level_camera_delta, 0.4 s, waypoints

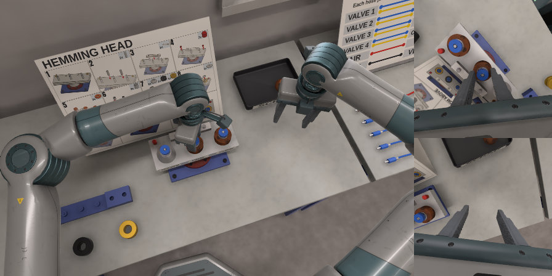R 240 776 373, 0 100 0, 98 0 -21, 70. L -33 811 325, 0 100 0, -26 0 -97, 38. Base. Camera 959, 0 93 38, 100 0 0

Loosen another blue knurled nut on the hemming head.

R500500500500500500500 L500500500500606500500 B500500500
